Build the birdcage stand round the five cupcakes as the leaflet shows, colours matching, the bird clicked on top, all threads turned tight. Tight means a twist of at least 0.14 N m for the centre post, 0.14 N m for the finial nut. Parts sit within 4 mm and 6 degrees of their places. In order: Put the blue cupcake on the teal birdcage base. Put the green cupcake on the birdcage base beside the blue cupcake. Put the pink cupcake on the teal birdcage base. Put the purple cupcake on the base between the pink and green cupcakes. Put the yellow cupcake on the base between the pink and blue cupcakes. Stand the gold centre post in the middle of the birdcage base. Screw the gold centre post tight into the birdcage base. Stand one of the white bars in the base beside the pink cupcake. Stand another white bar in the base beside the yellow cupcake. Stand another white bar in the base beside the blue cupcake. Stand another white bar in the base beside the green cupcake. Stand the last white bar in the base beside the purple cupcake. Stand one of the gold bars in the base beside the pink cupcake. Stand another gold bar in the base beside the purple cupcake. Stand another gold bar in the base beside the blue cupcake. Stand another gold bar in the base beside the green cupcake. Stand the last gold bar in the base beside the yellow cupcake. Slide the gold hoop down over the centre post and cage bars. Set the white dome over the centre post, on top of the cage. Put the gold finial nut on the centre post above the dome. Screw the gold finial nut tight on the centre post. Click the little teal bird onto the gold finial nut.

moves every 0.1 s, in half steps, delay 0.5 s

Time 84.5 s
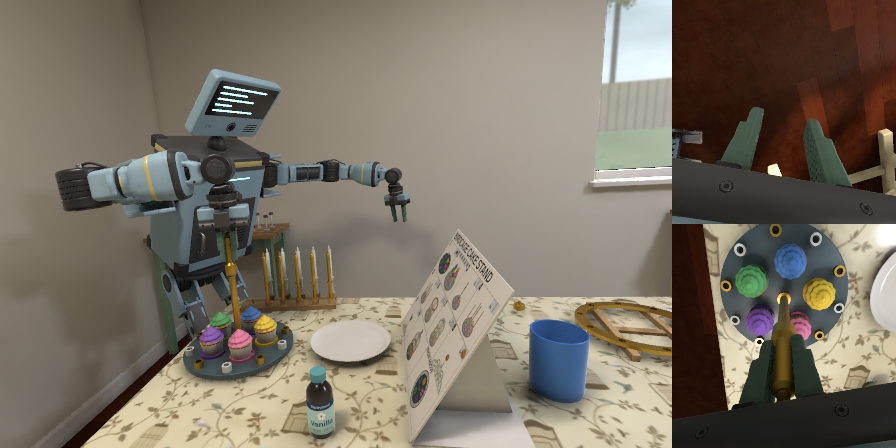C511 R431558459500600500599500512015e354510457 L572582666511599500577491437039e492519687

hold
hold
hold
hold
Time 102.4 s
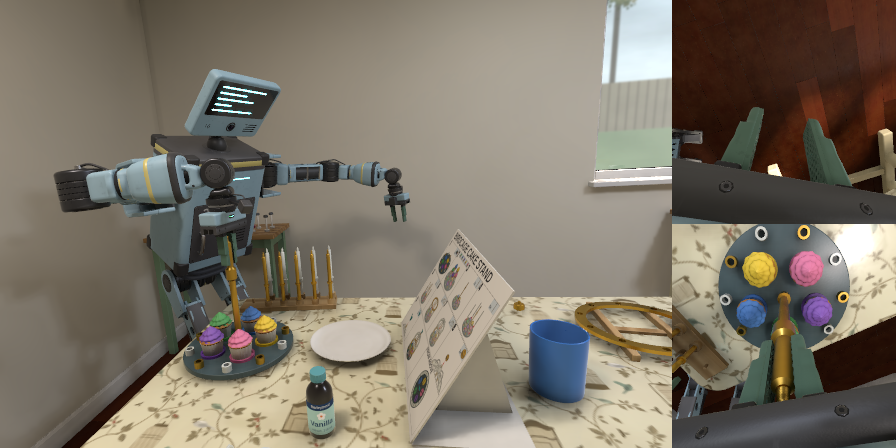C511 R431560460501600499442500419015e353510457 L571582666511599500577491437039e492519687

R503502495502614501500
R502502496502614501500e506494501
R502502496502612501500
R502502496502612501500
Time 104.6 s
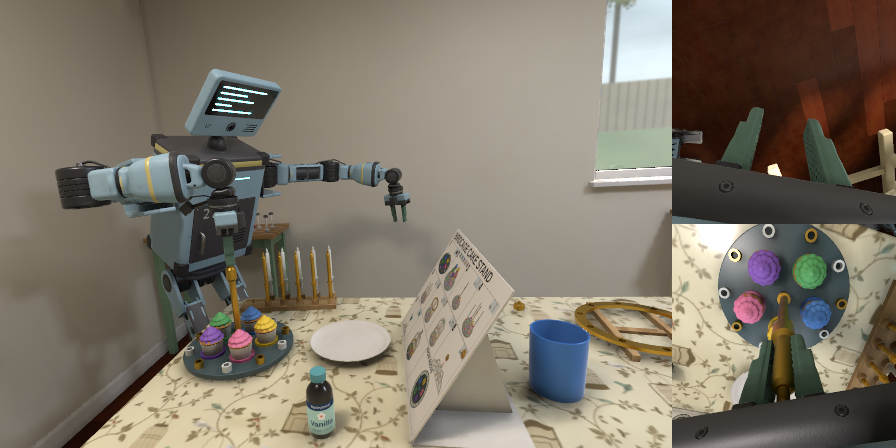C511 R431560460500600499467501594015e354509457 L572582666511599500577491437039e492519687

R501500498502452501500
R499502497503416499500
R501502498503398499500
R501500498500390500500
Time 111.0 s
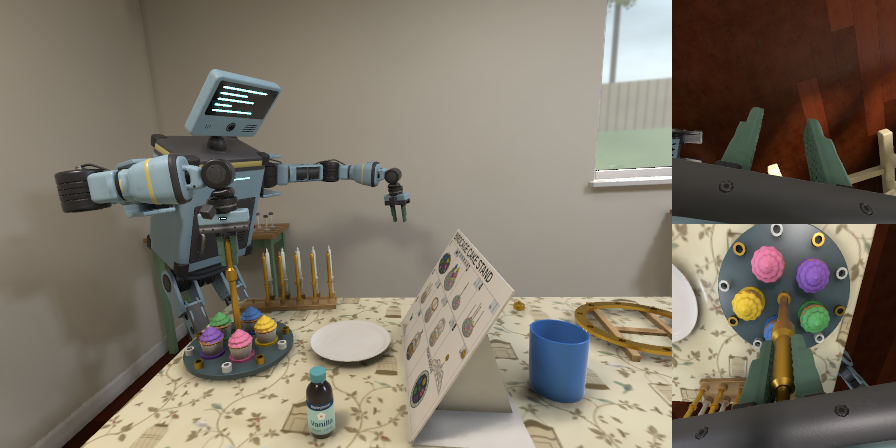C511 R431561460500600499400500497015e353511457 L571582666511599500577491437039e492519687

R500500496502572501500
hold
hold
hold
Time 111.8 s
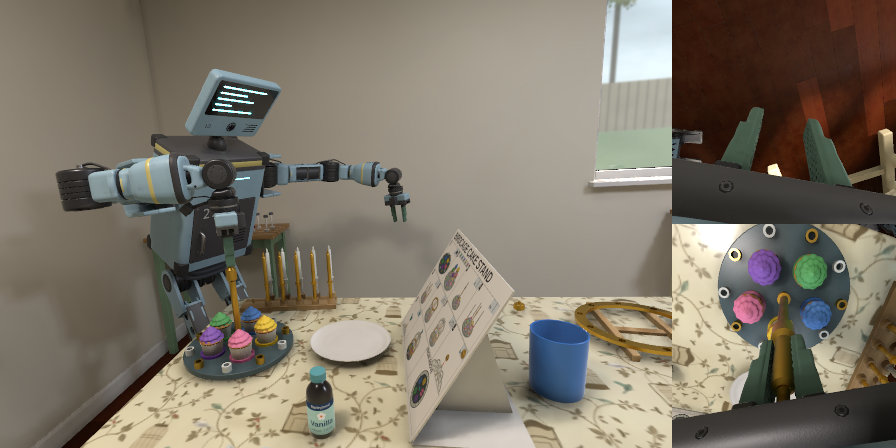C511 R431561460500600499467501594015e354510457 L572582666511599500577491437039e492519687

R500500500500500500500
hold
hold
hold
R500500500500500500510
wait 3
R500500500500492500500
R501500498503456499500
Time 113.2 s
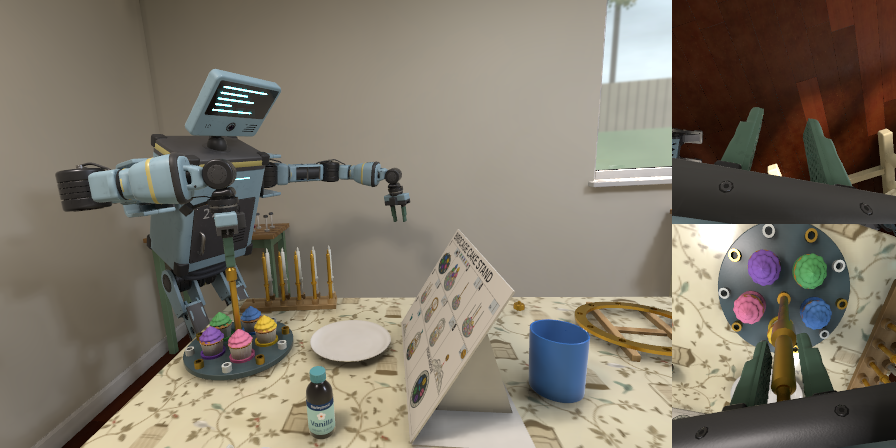C511 R431561460500600499466501594025e354510457 L572582666511599500577491437039e492519687

R500500500501398498500
R500498500501396498500
R500500500500396500500
R501500498500396500500
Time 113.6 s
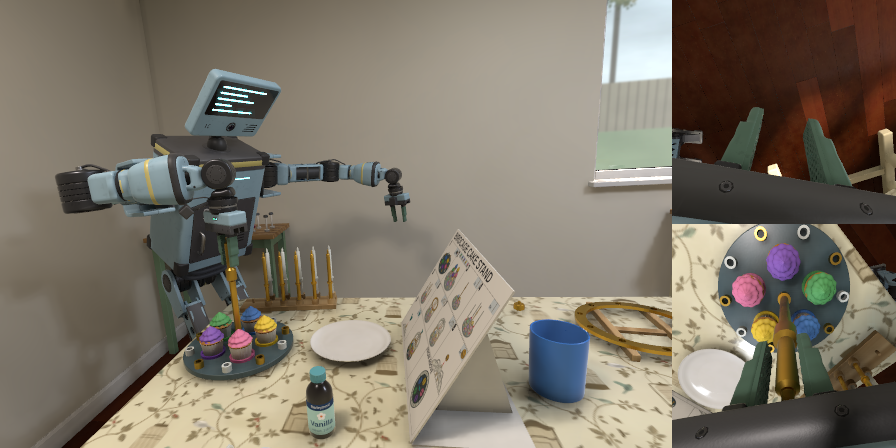C511 R431561459500600500420500559025e354511457 L572582666511599500577491437039e492519687

R500500500500396500500e500498500
R500500500501398498500
R500500500501396498500
R500500500501396498500
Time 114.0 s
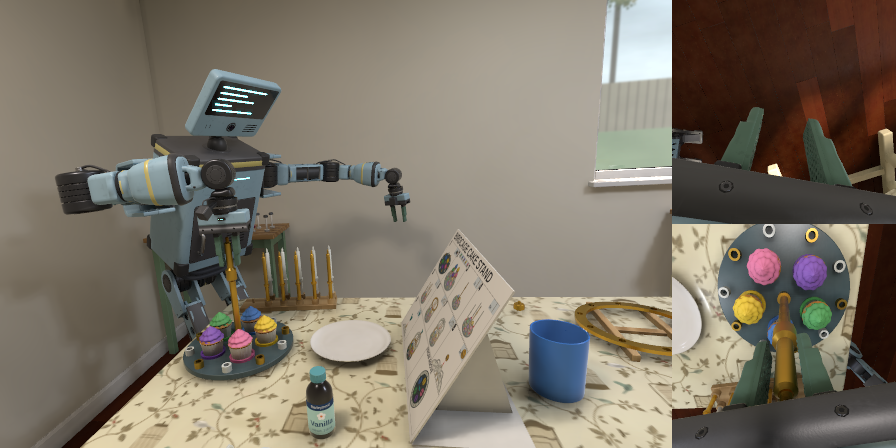C511 R431561459500600500401500488025e354512457 L572582666511599500577491437039e492519687

R500500500500398500500e502496501
R500500500500398500500
R500500500501396498500
R500504500500396500500
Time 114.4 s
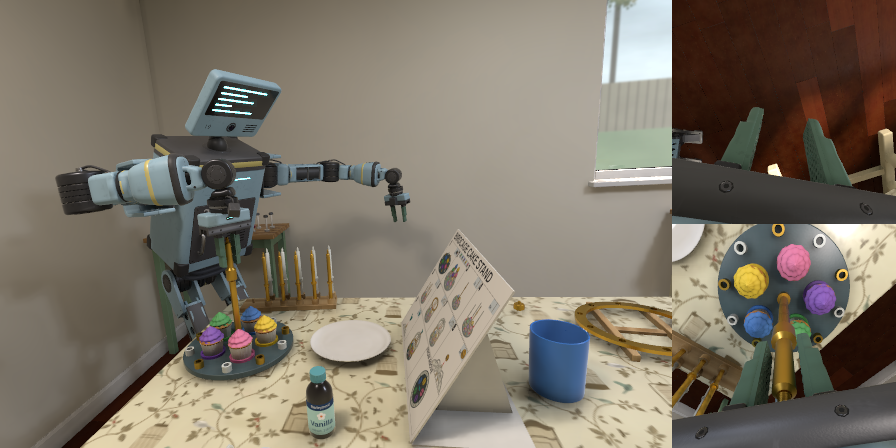C511 R431561459500600500437500422025e354512457 L572582666511599500577491437039e492519687

R500500500500398500500
R500498500501398498500
R500500500501396498500e500494500
R500500500500396500500
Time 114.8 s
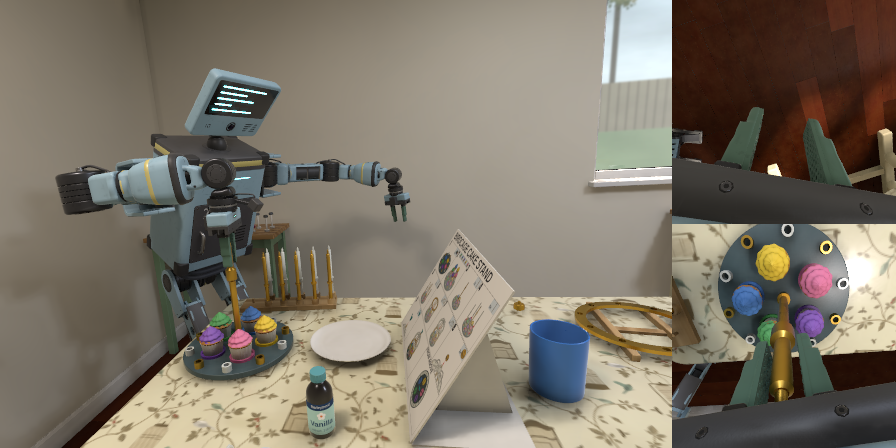C511 R431561459500600500508500400025e354512457 L572582666511599500577491437039e492519687

R500500500500402500500
R500500500500440500500
R500500500500478500500
hold
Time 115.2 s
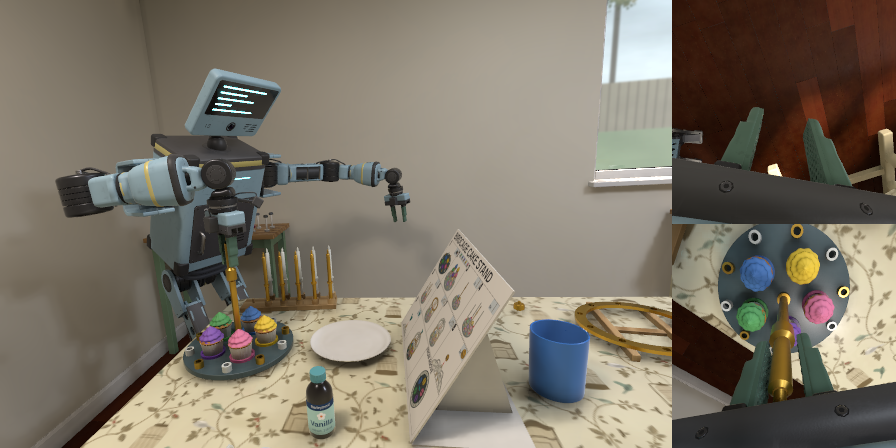C511 R431561459500600500581500441025e354513457 L572582666511599500577491437039e492519687

R500500500500500500475
hold
hold
hold
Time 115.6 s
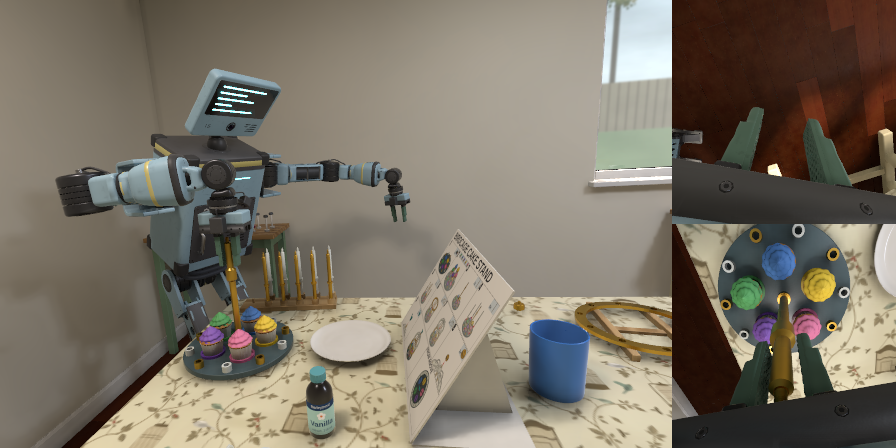C511 R431561459500600500599500484025e354513457 L572582666511599500577491437039e492519687

R503500499500508500500
R503500499500546500500
R503500499500588500500
R503500499499608502500
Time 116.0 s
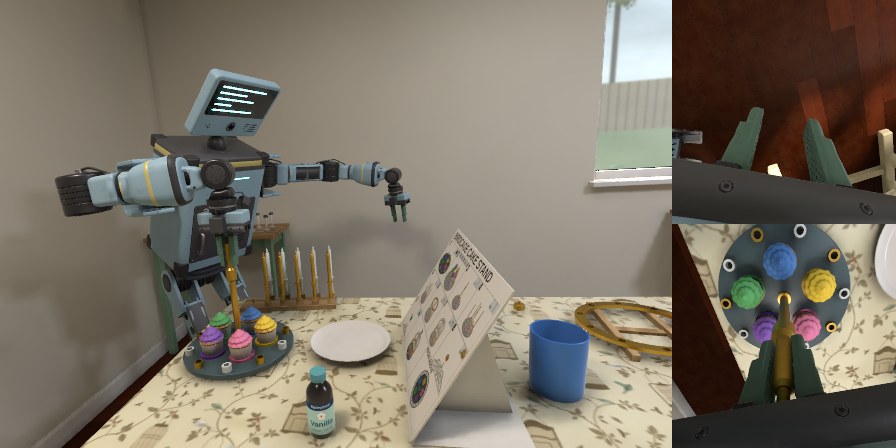C511 R431561459500600500599500484015e354513457 L571582666511599500577491437039e492519687

R503500499499612502500e500496500
R503500499501614503500
R504500497501612503500
R504500497501612503500
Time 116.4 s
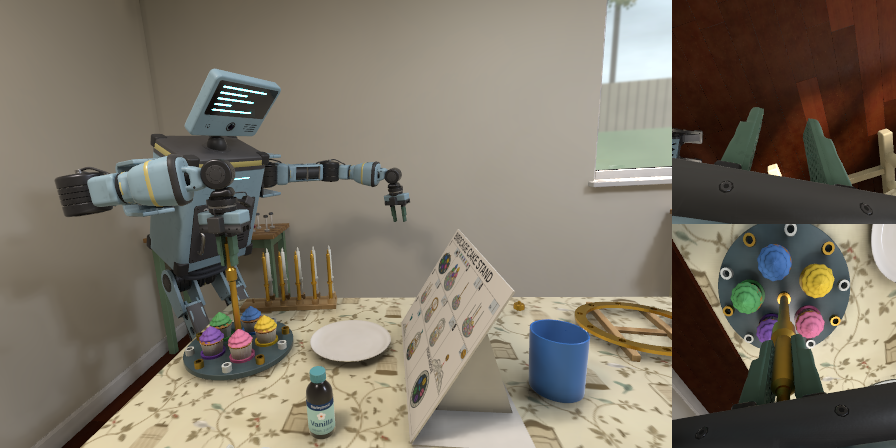C511 R431561459500600500593500463015e354513457 L571582666511599500577491437039e492519687

R504500497501612503500e502492501
R504500497501614503500
R504500497501614503500
R504500497501614503500
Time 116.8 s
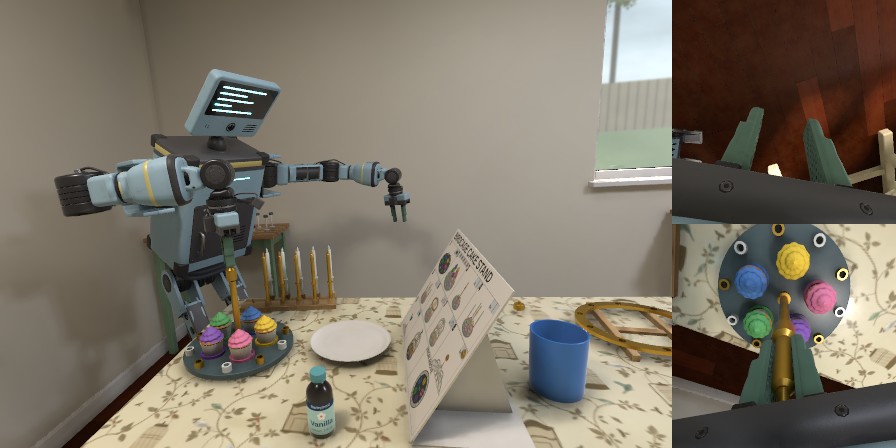C511 R431561460501600500527500404015e353513457 L571582666512599500577491437039e492519687

R504500496501612503500
R504500496501612503500e506494501
R503500495502614501500
R503500495502614501500
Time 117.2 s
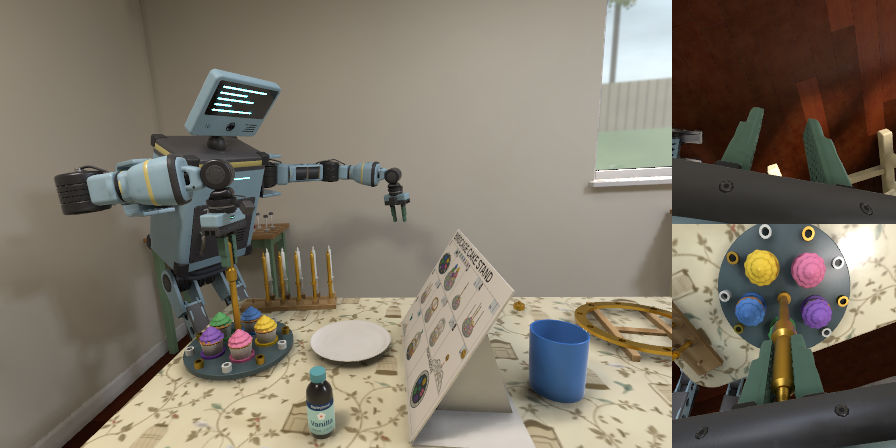C511 R431561460501600499457500410015e353512457 L571582666512599500577491437039e492519687

R503500495502614501500
R503500495502614501500e502494501
R502500496502606501500
R502500496502570501500
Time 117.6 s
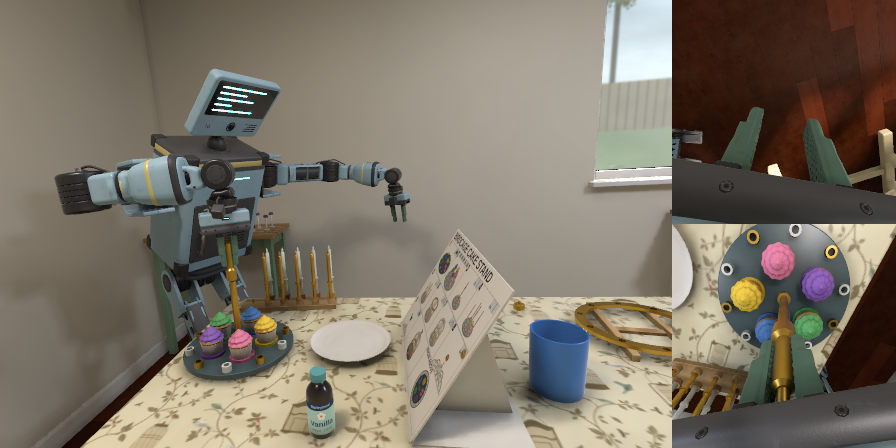C511 R431561460501600499405500470015e353512457 L571582666511599500577491437039e492519687

R503500499501530503500
R503500499
hold
R502500501500500500500
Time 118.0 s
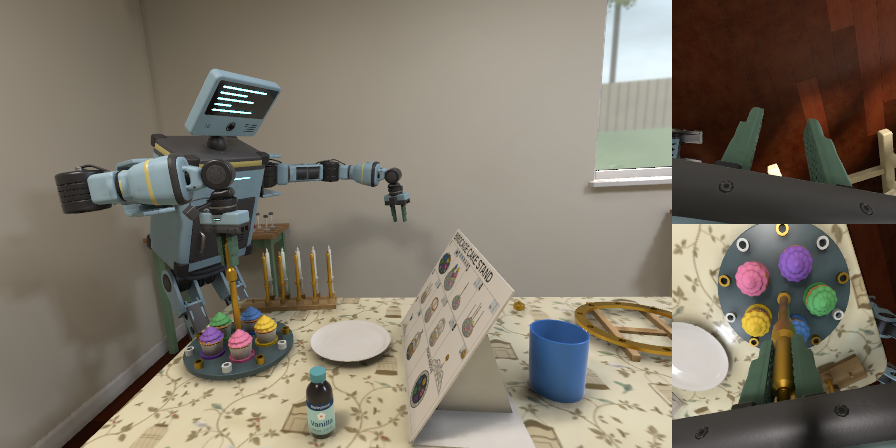C511 R431561460501600500412501548016e353511457 L571582666512599500577491437039e492519687

hold
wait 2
R500500500
hold
hold
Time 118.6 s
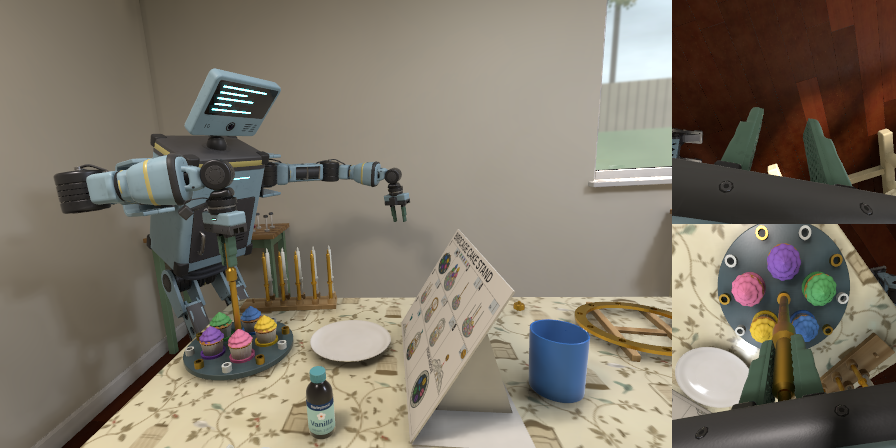C511 R431561459501600500424501565015e353511457 L571582666511599500577491437039e492519687

hold
R502500501500500500515
hold
R500500500
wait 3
R501476498501504503500
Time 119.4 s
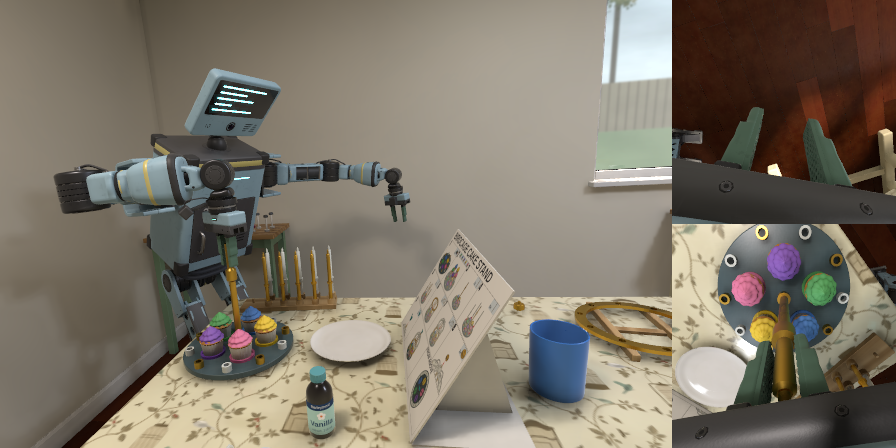C511 R431561460501600500424501565030e353511457 L572582666511599500577491437039e492519687

R504448497
R504420497
R501410503500498500504
R504418522500488500500
R508442547500476500500
R512482573500462500500
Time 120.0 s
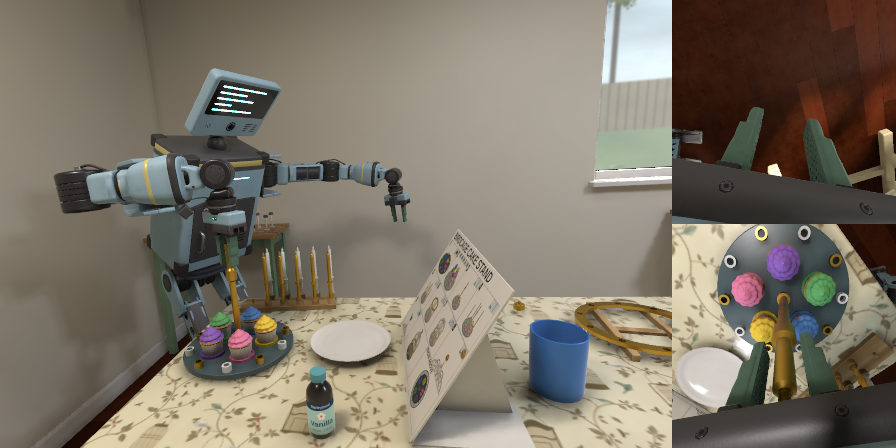C511 R431559459500600500425500566030e353511457 L572582666511599501577491437039e492519687

R514518592500450500500
R514538601500444500500e531508505
R513540603502444501500e535504506
R514540601502444501500e543510508
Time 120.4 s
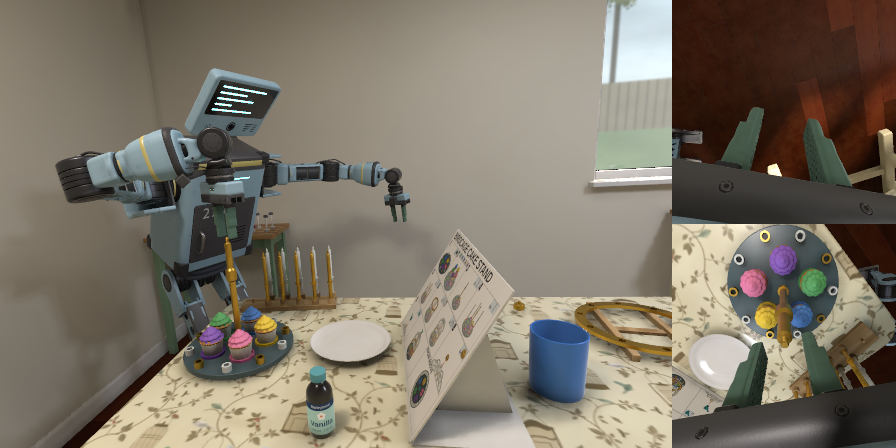C511 R432540462500600500421500562034e357503458 L571582666511599500577491437039e492519687

R516540602502446501500
R516540602503446499500
R514540601501446498500
R514540601500446500500
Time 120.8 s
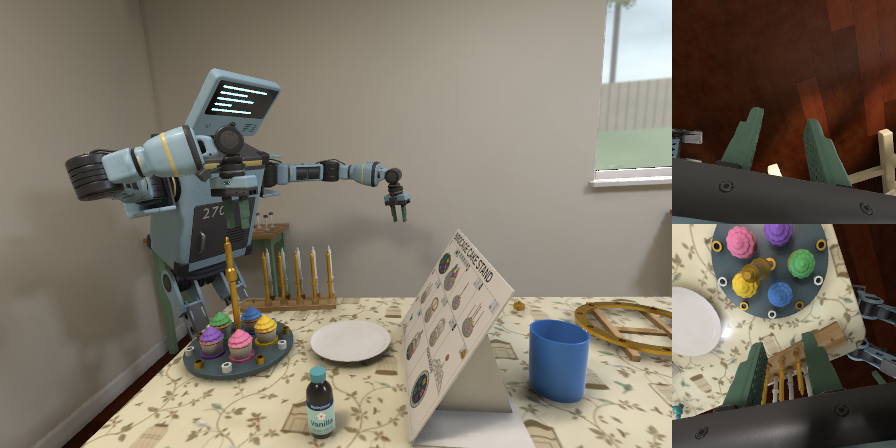C511 R434543479500600500406500534034e361504459 L572582666511599501577491437039e492519687

R514542601502446501500
R514552592503450499500
R510564577501456498500
R505578547500474500500
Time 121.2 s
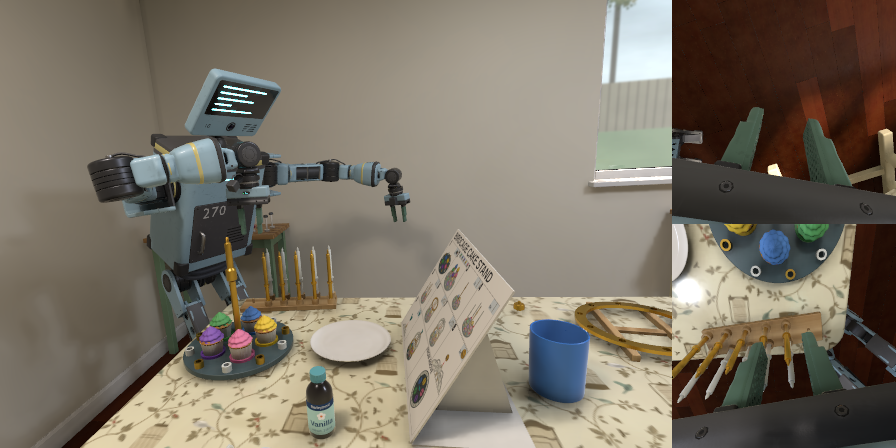C511 R438551502499600500400499493034e372506462 L572582666511599501577491437039e492519687

R503582521e515540510
R500572504e500532500
R500550500501500498500
R498528499
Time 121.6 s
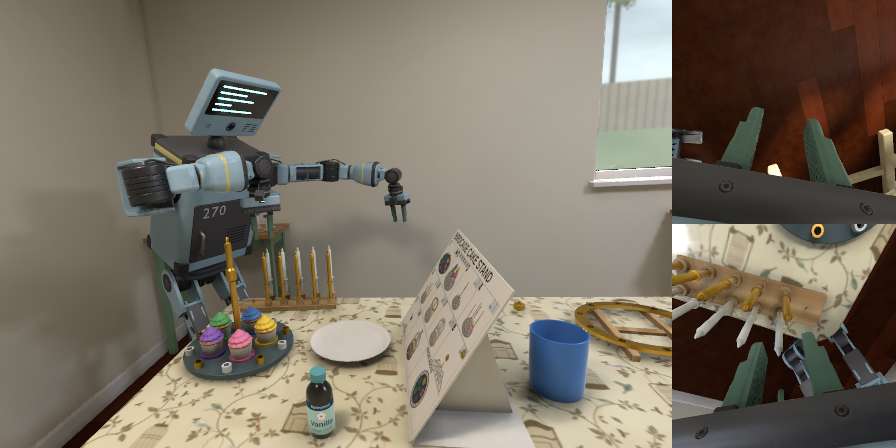C511 R441561523499600500411499455034e387511468 L572582666511599501577491437039e492519687

hold
R500500500
hold
hold
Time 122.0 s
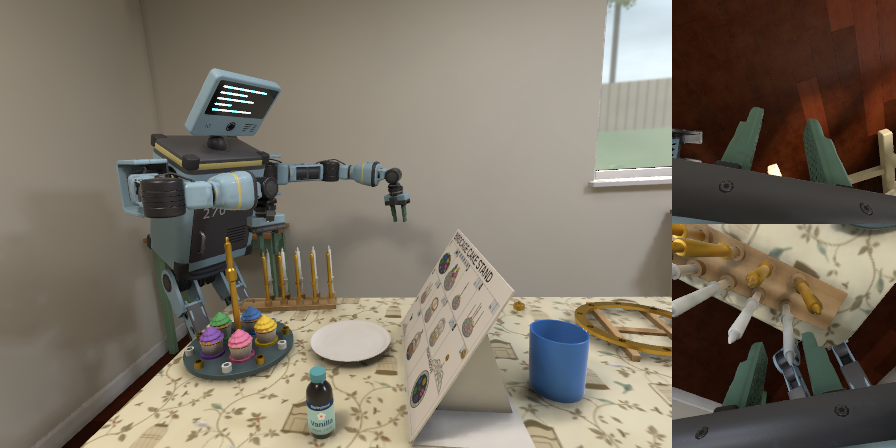C511 R442578529499600500417499445034e392519471 L572582665511599500577491437039e492519687

R496498500
R491496500500500500466
R494496499
hold
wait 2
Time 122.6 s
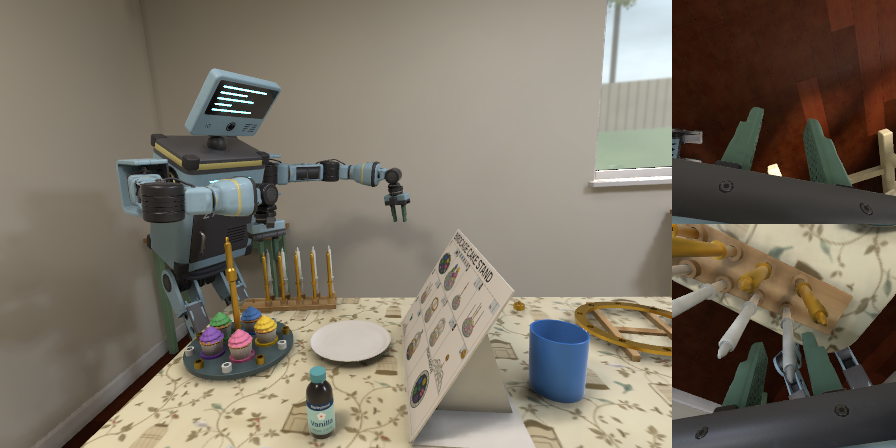C511 R441581529499600500417499445034e391521470 L572582666511599500577491437039e492519687

hold
hold
hold
R498476499
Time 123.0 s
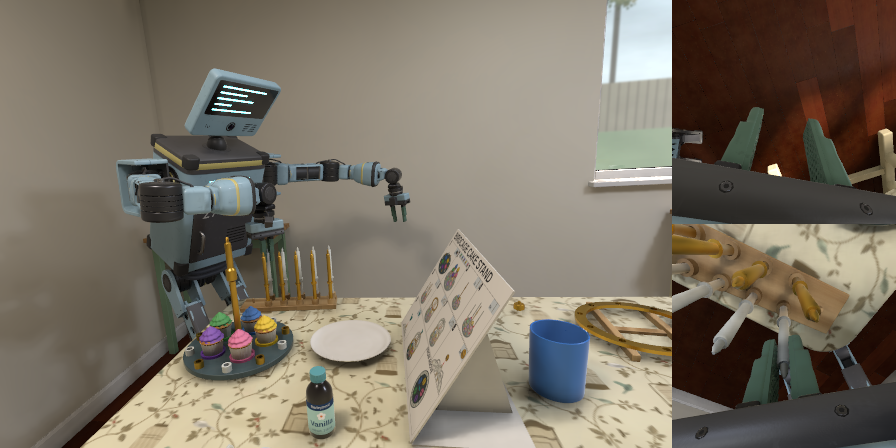C511 R440581529499600500417499445011e390521470 L572582666511599500577491437039e492519687

R498450499
R500424500
R500408500
R501396498
R501392498
R501392498
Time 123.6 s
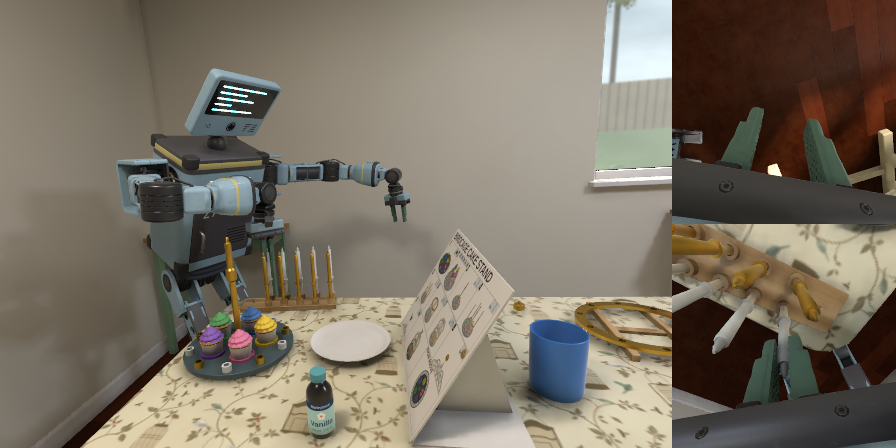C511 R440579529499600500417499445010e390520470 L572582666511599501577491437039e492519687

R500392496
R499396484e487434507
R497400470e473422504
R497410449e452422498
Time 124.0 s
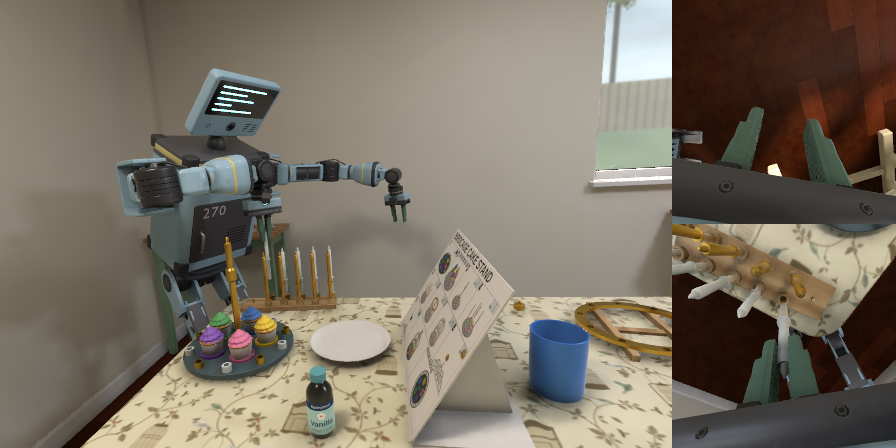C511 R440557529500600500417500445010e390507470 L572582666511599500577491437039e492519687

R495422430e446436495
R493440416e439450492
R493446407e442462491
R492458400e443474489
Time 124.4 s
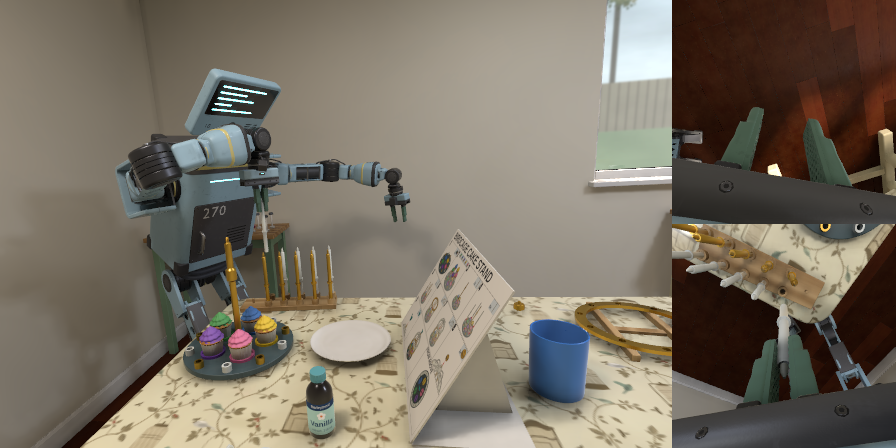C511 R440534527499600500417500445010e387493471 L572582666511599501577491437039e492519687

R492468397e454486490
R492472395e462494490
R492474397499500502500e469490495
R492472397e476488499
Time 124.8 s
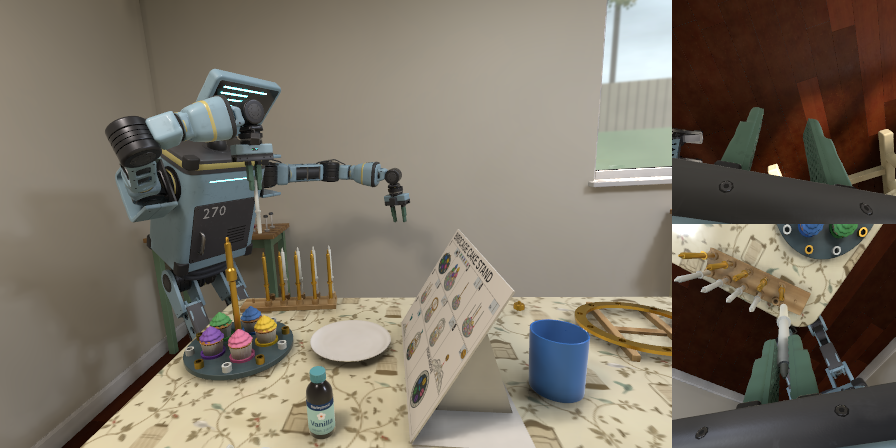C511 R439518511499600501417500445010e374482470 L572582666511599500577491437039e492519687

R492474395500500500500e483496498
R492476395e488494501
R492480395e496488504
R492486395e503494504
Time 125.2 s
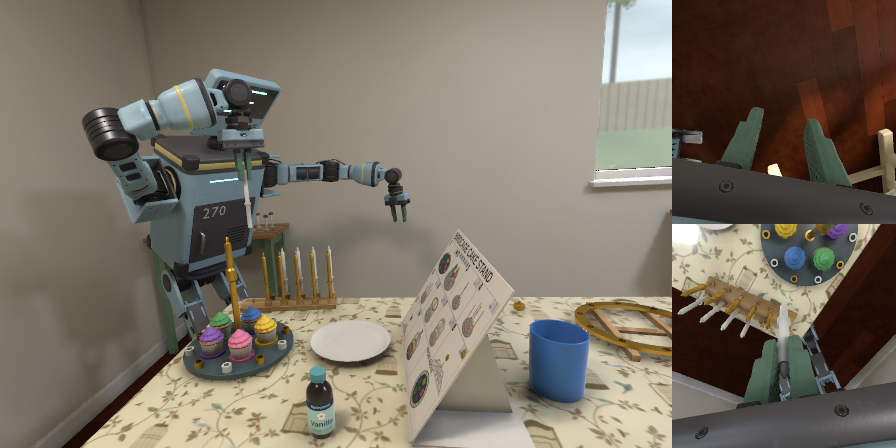C511 R437512492499600501416500445010e367480468 L572582666511599500577491437039e492519687

R493494394
R493512394
R493526398500500500500
R495552412
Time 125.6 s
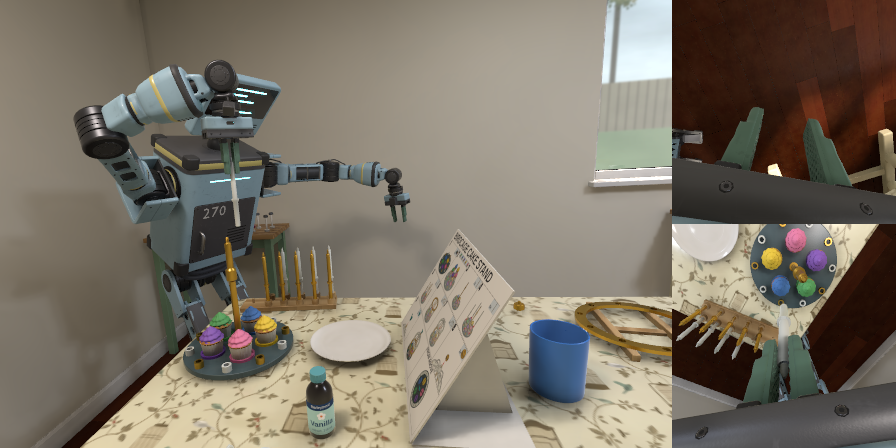C511 R435506469499600501417500445010e363478468 L572582666511599501577491437039e492519687

R496576428
R498594454
R498604477
R499608493
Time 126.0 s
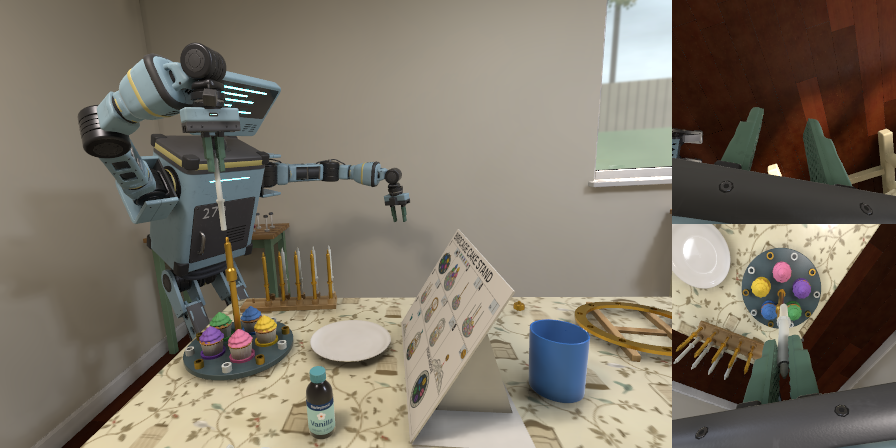C511 R433504446499600501416500445010e365479468 L572582666511599501577491437039e492519687

R499608502e476542481
R501608503e479538485
R499608502e484542487
R499608502e488552487
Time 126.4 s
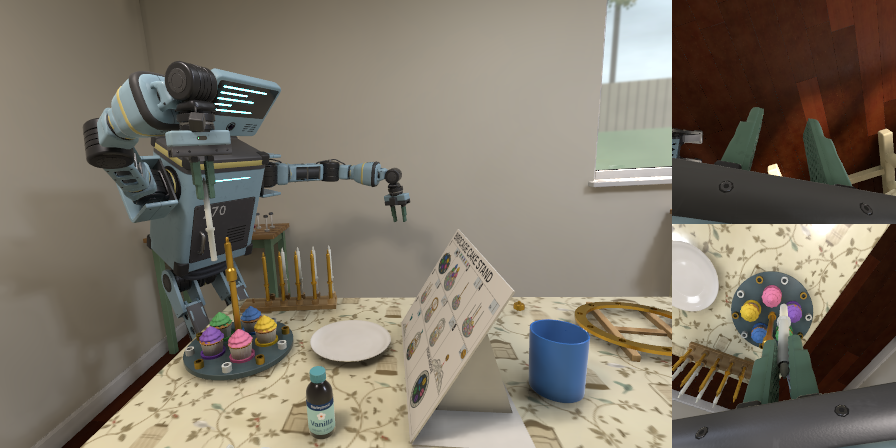C511 R432519431499600501416500445010e367487465 L572582665511599501577491437039e492519687

R499606502
R499594502
R500578500
R500558500
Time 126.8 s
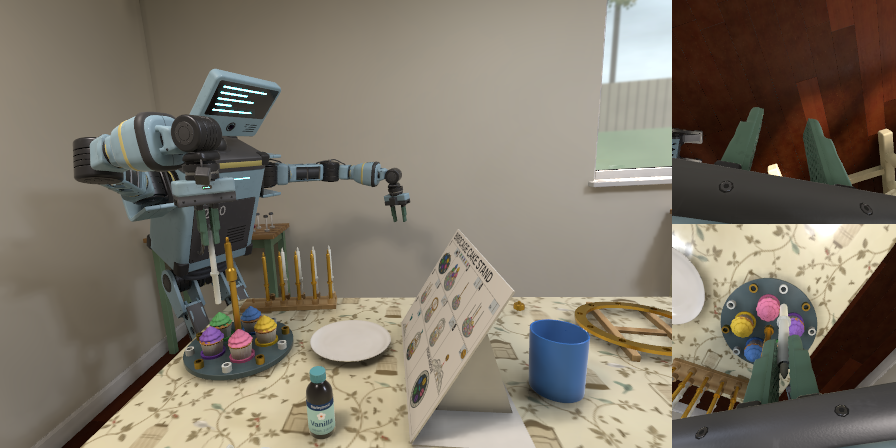C511 R432542430499600501417499445010e362496461 L572582666511599500577491437039e492519687

R500538500
R499518502
hold
hold
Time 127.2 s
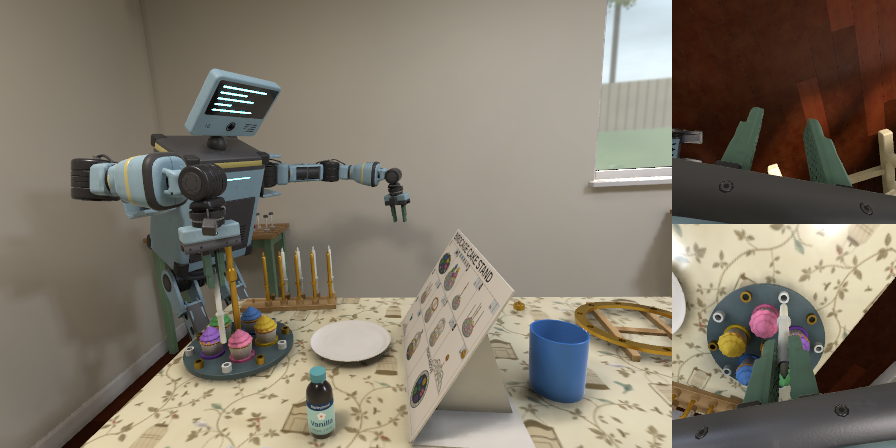C511 R432567430499600501417500445010e361508458 L572582665511599500577491437039e492519687

hold
R501500498
R500502496
hold
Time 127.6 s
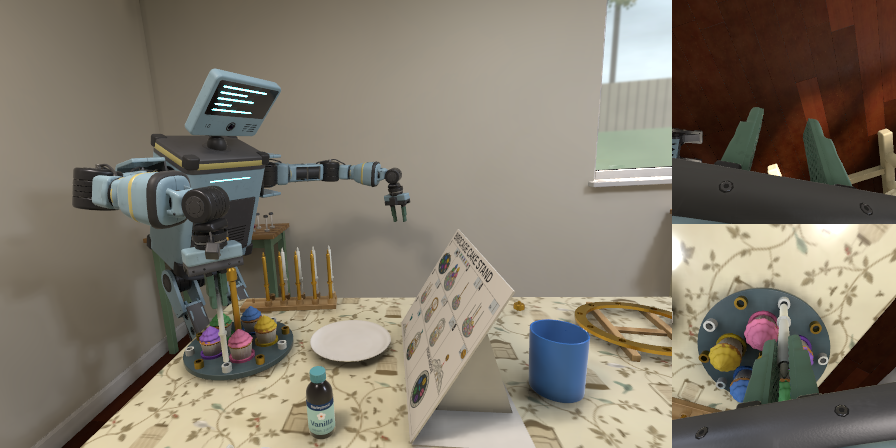C511 R432574430499600501417499445010e361510458 L572582665511599500577491437039e492519687

R501502498
R502504501
R500508500
R500510500
R500510500
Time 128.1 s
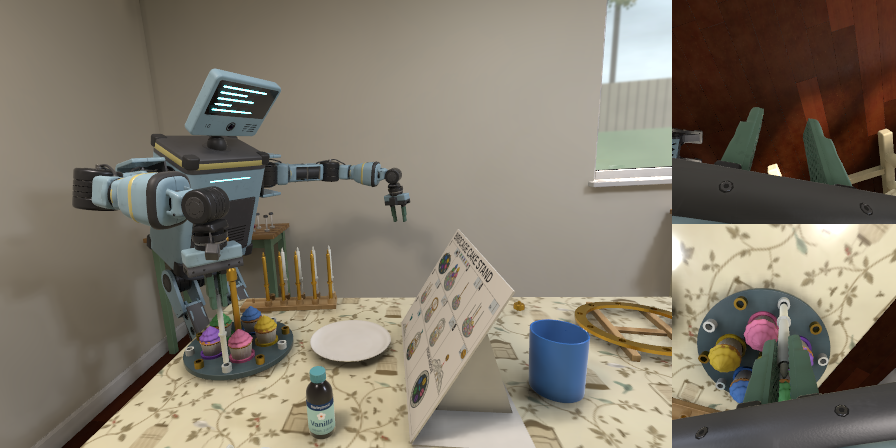C511 R432575429499600501417500445010e361511458 L572582666511599500577491437039e492519687

R500510500
R500512500
R500512500
R500512500
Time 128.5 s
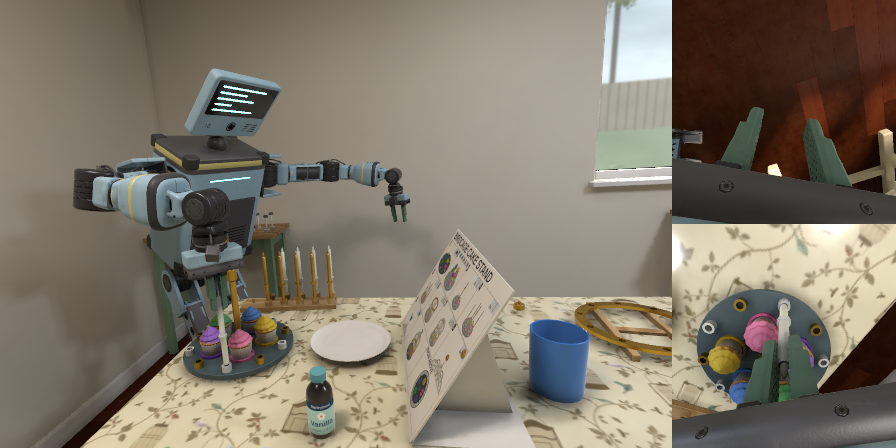C511 R432576429499600501417500445010e361511458 L572582666511599500577491437039e492519687

R500510500
R500506500
hold
hold
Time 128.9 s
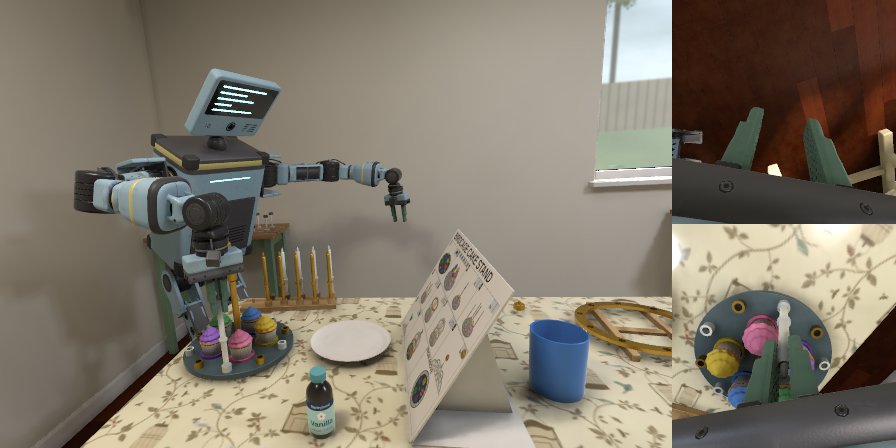C511 R432578429499600501417499445010e361513458 L572582666511599500577491437039e492519687

R500500500
hold
hold
hold
hold
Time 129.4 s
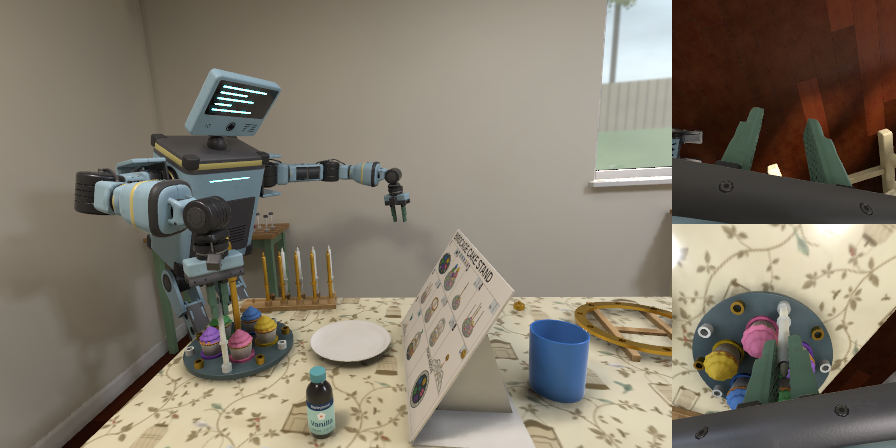C511 R432579429499600501417499445010e362513458 L572582666511599500577491437039e492519687

hold
R500500500500500500516
hold
hold
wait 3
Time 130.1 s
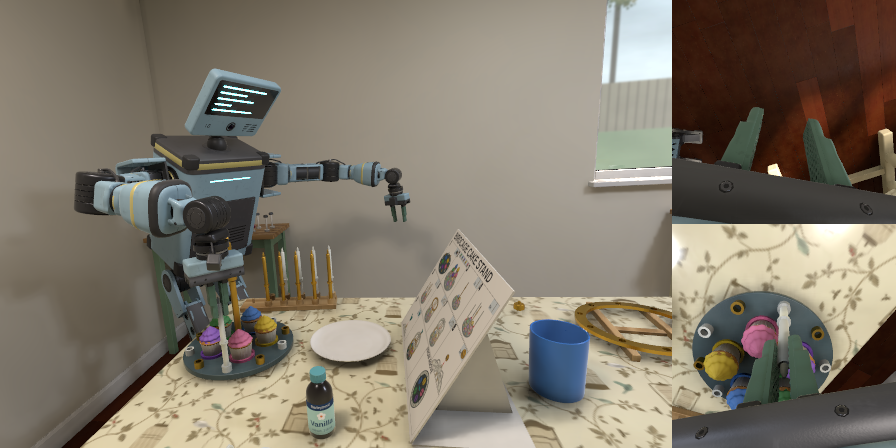C511 R432579429499600501417499445011e361513458 L572582666511599500577491437039e492519687

hold
hold
hold
hold
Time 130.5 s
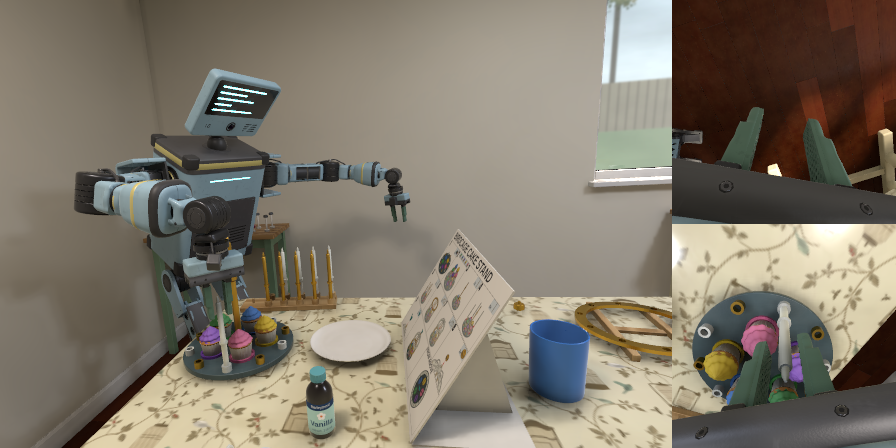C511 R432579429499600501417499445026e361513458 L572582666511599500577491437039e492519687

hold
R500478500
R500452500
R502424501
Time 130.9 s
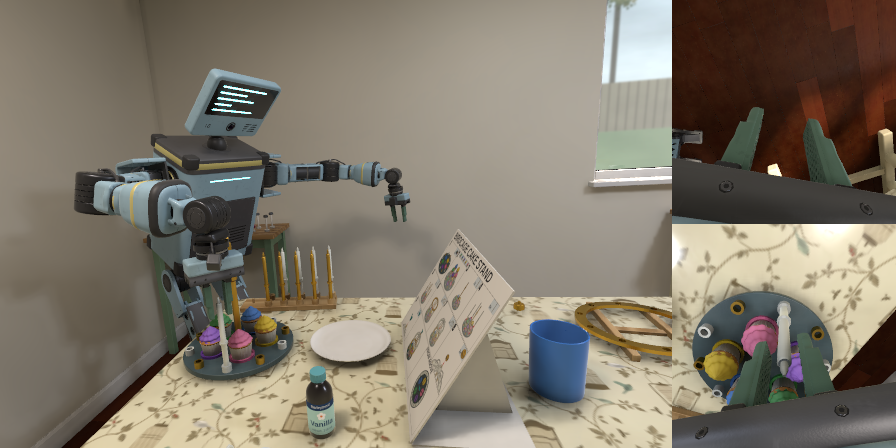C511 R432579429499600501417499445026e361513458 L572582666511599500577491437039e492519687

R503412504
R512404517
R520410535500500500508
R535430558
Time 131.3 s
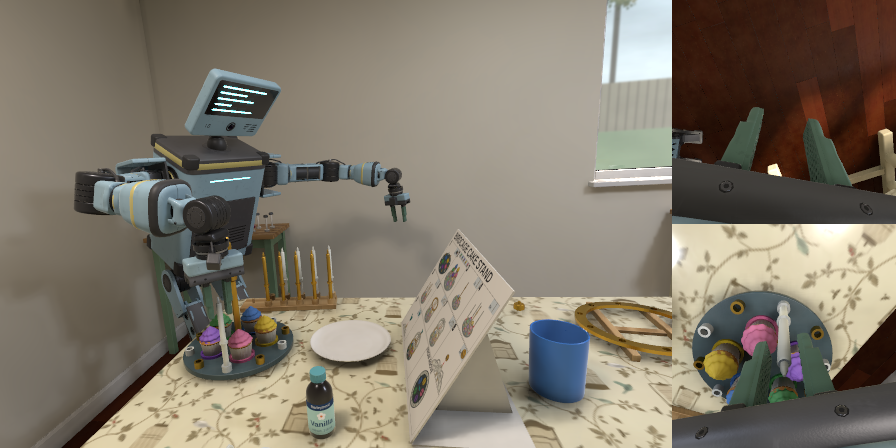C511 R432576429499600501417500445026e361511458 L572582665511599501577491437039e492519687

R546454577
R551480589e537480512
R552498591e538486513
R550510592e538494513
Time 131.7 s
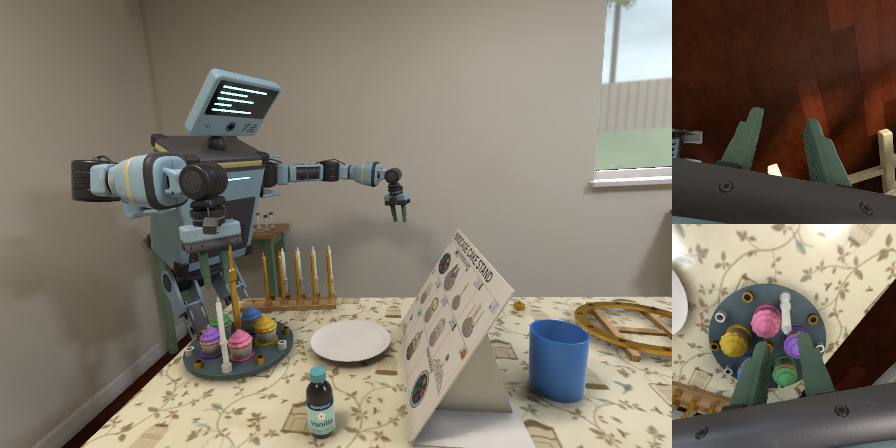C511 R433560431499600501417500445026e361505459 L572582666511599500577491437039e492519687

R547518593e538502513
R542516595e537496514
R534520598
R526516603
